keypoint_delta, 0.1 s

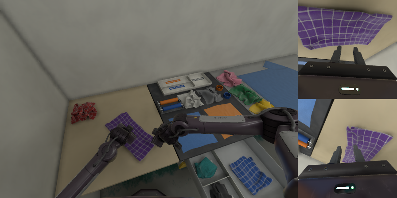R 42 680 314, -20 90 39, -50 25 -83, 34. L -116 682 339, 4 85 53, -77 -31 56, 34. Base. Head 0 49. Camera 1591, 0 75 66, 100 0 0

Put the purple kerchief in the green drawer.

R501500508490506489503504482 L509500489493505493493505493 B500500500
